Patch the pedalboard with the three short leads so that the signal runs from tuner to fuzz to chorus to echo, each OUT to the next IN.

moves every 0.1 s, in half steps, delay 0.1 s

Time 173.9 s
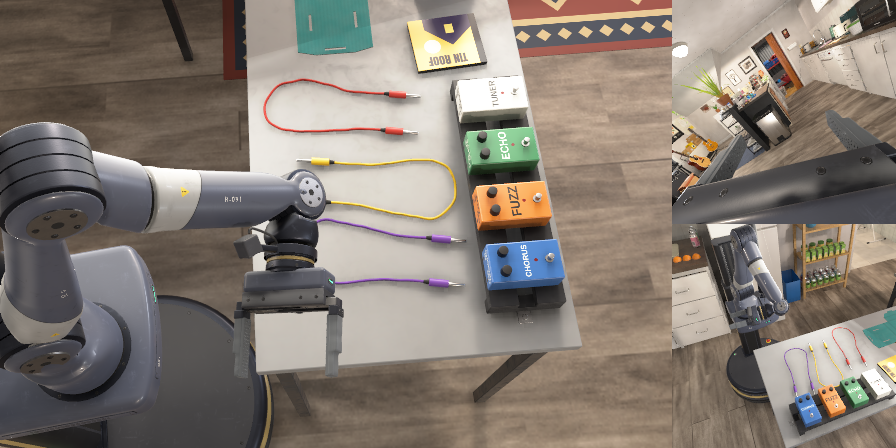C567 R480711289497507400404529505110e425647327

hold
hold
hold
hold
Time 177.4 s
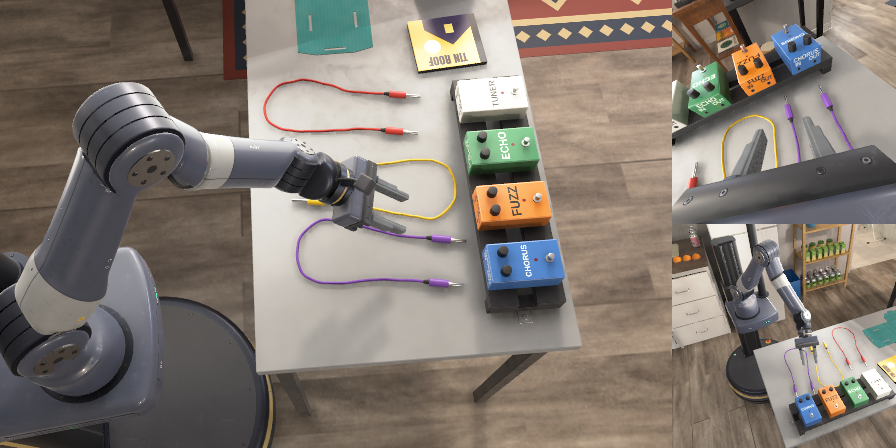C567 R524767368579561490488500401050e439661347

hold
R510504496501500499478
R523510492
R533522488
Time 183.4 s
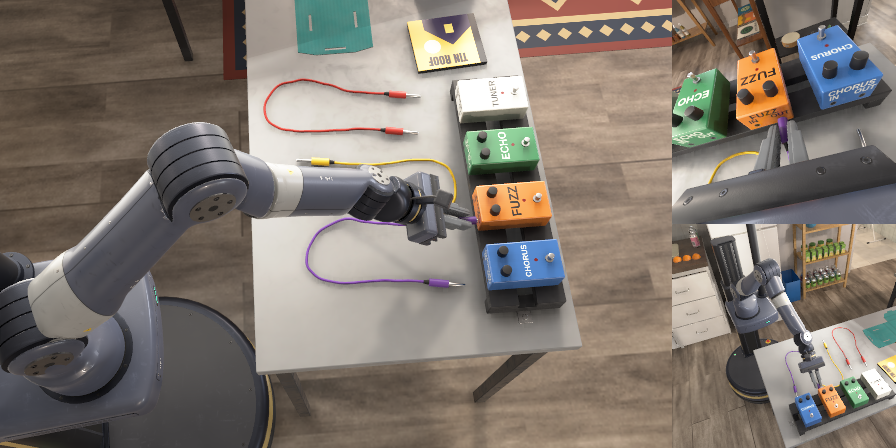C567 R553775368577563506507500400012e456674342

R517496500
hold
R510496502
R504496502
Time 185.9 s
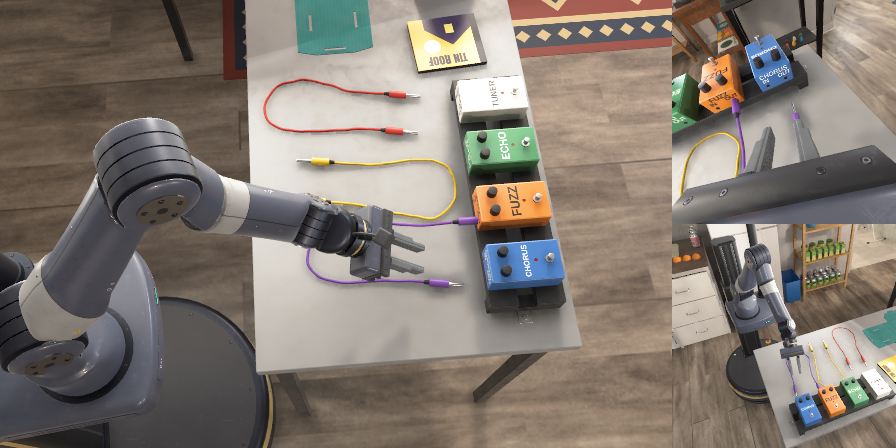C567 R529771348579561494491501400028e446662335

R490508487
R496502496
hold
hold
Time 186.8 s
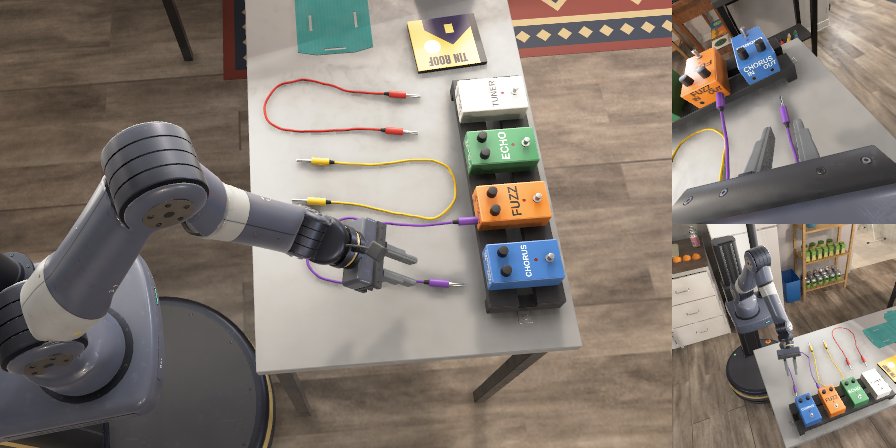C567 R528775345578562492490500401028e448663335

R548540495
R538542494
R524534496
R511518497
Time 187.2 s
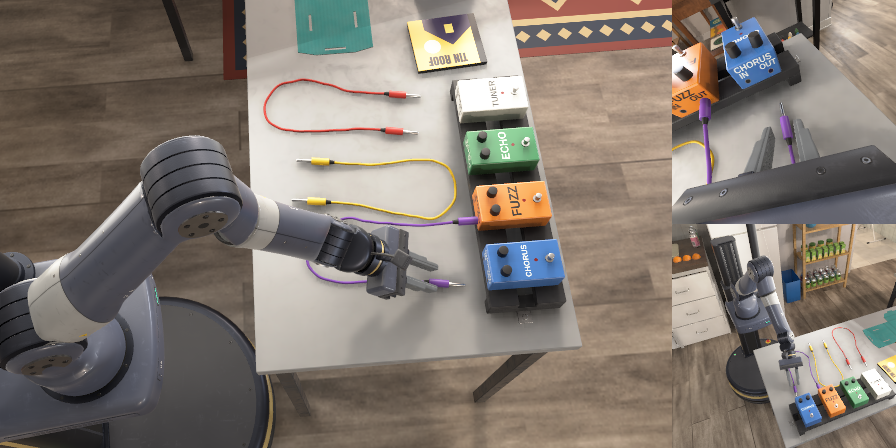C567 R538783344578563493490500400028e456671335

R504506499
hold
hold
R499498499500500500472
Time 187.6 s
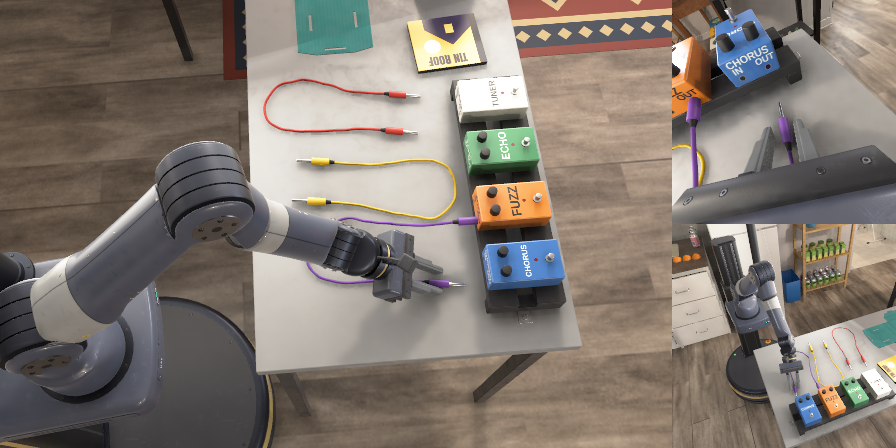C567 R539786344578562493490500400028e458674336

hold
hold
hold
hold
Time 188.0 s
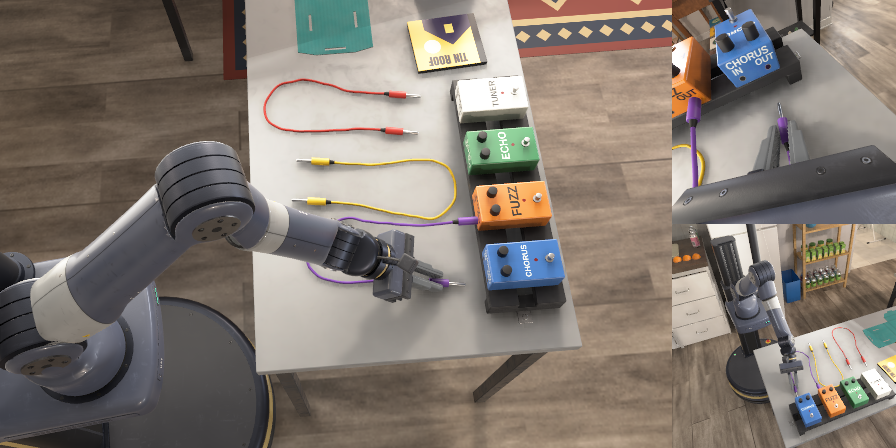C567 R540786344578562493490500400013e458674335

hold
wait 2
R496480498
R493458498
R492436500500498500500
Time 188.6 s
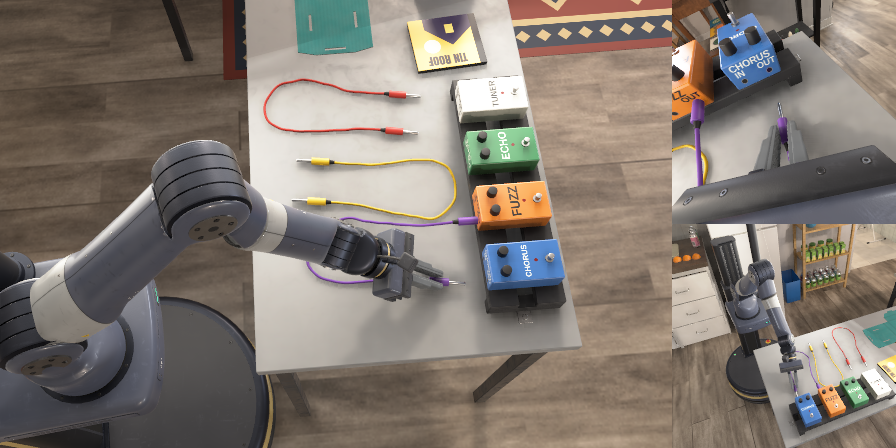C567 R539783344578562493491500400012e457673335

R493428504500496500500
R500456517500486500500
R509494530500478500500
R522510526500482500500
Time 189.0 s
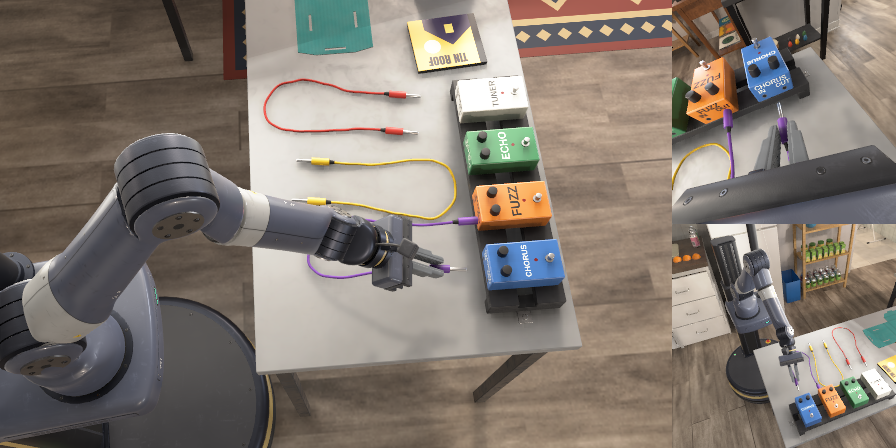C567 R539773346578562498498500400012e450664333

R527510516500490500500
R520506506500494500500
R510500502
hold
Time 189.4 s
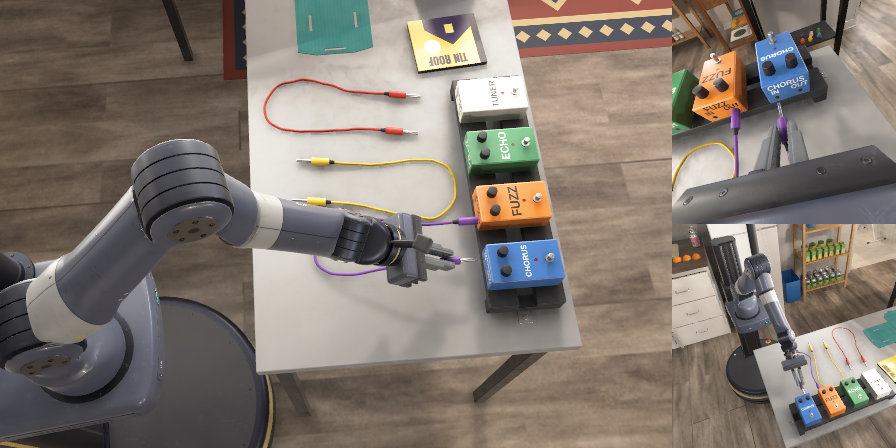C567 R544775350578563504506499400012e453668333

hold
hold
R503498497
R509498497
R511498497500498500500
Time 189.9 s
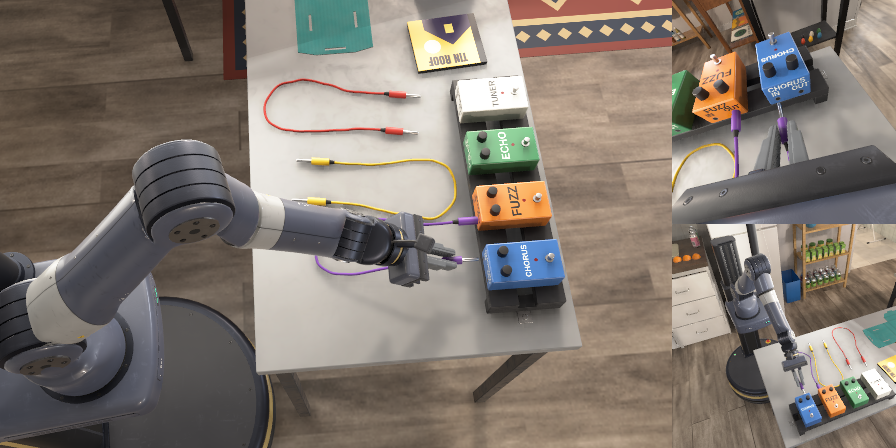C567 R544775350578563504506500400012e454668333

R510496499
R510496499
R510498499
hold
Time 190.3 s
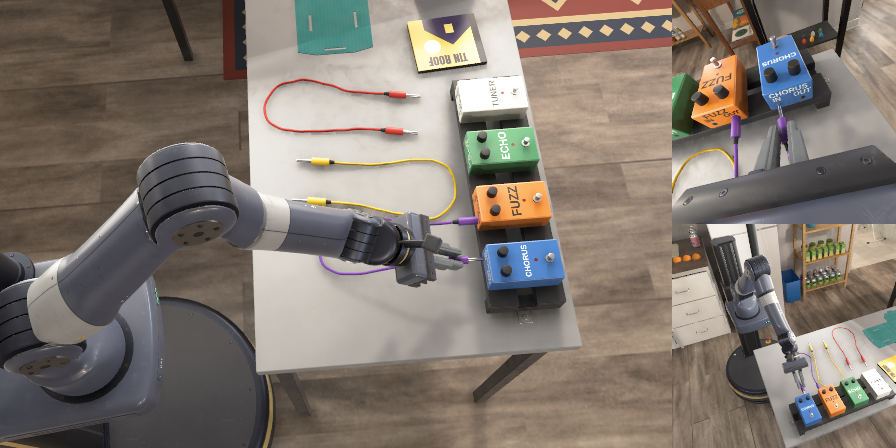C567 R547775350578563505507499400012e455669332

hold
hold
hold
R506498500
R514498500
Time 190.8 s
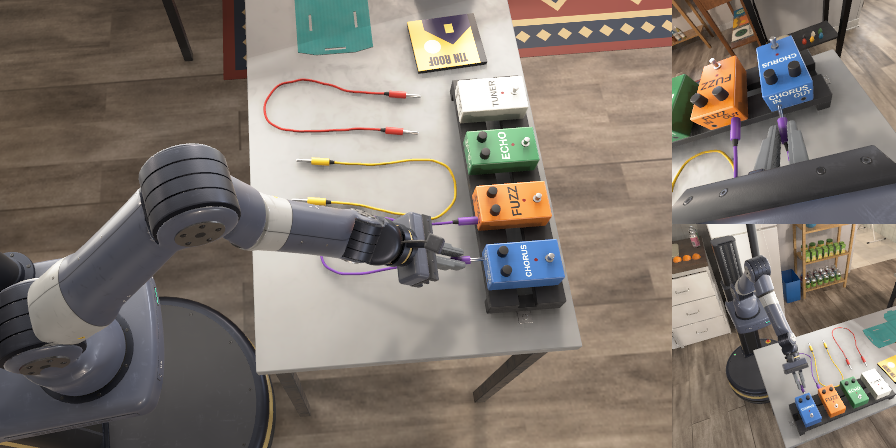C567 R548775350578563505507499400012e455669332

R520498500
R523496500
R521498502
R518496502
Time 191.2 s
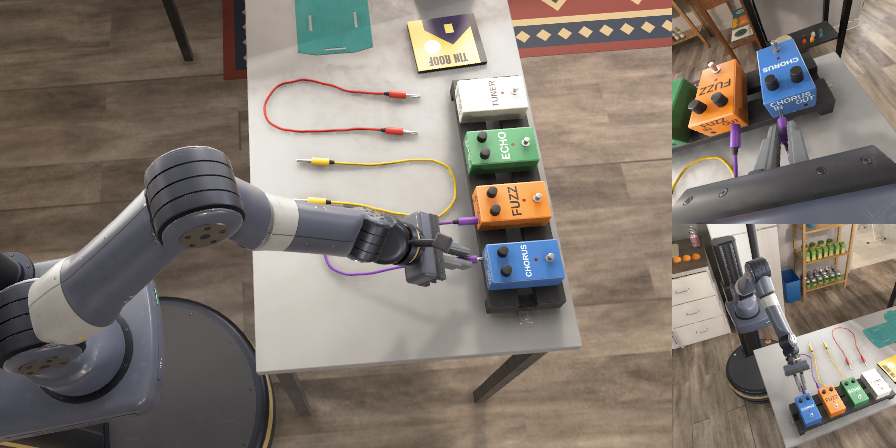C567 R551775350577563505506499400012e457671332

R524496502
R527496502
R524496502
R521496502
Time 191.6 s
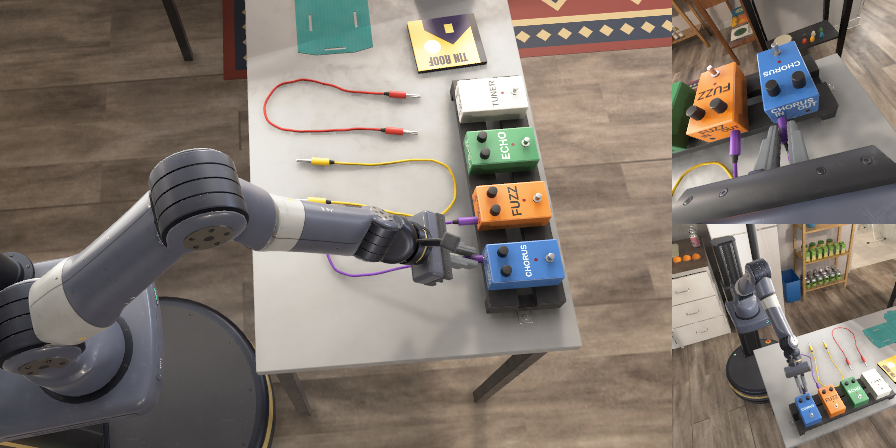C567 R553775350577563505506499400012e458672332

hold
R518496502
R513496502
R506496500
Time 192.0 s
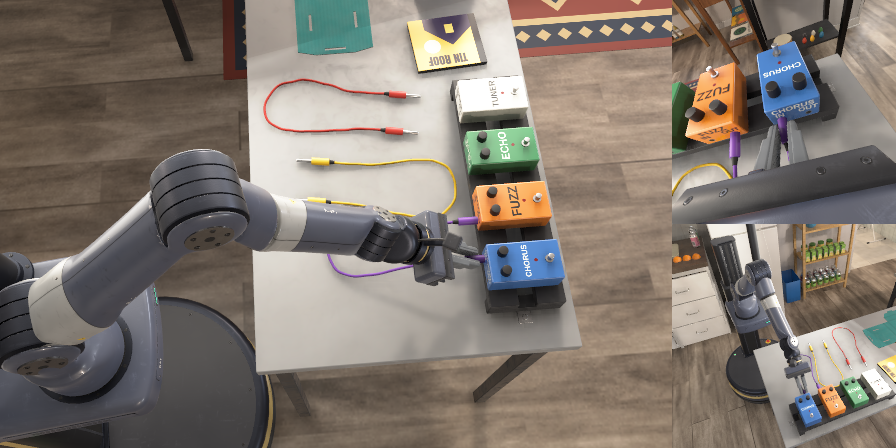C567 R554775350577564505506499400012e458672332

hold
R506496500
hold
hold
R501496501
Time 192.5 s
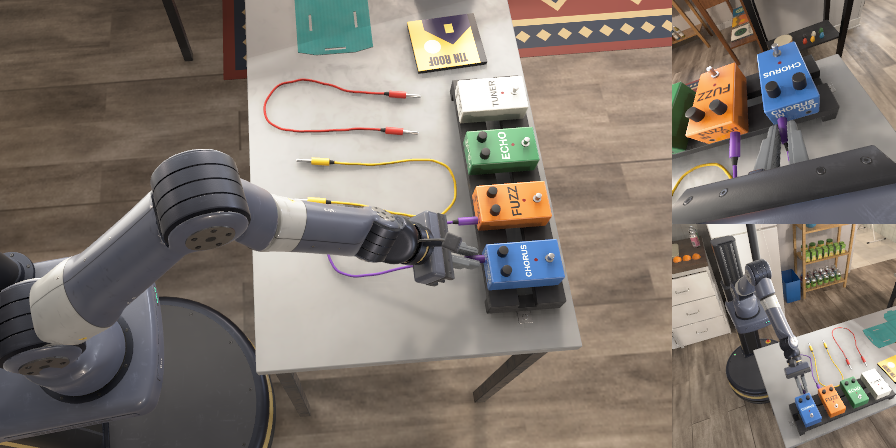C567 R554775350577563505507499400012e458672332

R497496500500500497511
hold
hold
hold
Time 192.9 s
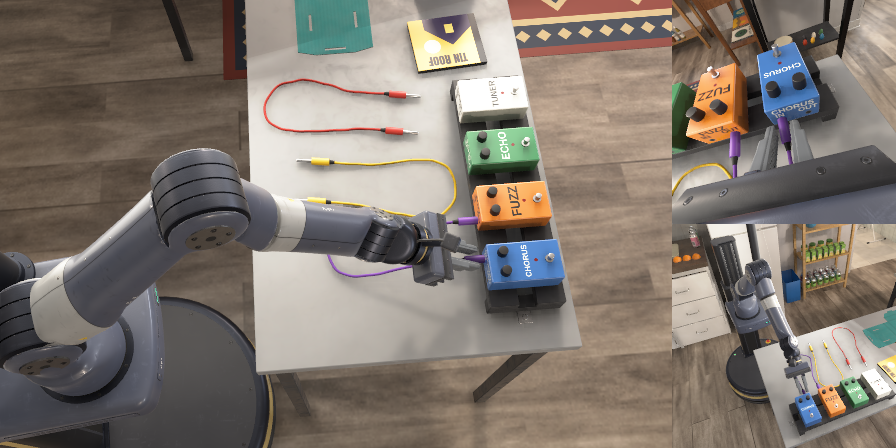C567 R554775350578563505507499400023e458672332

hold
hold
hold
R487476498
R476456498504504499500
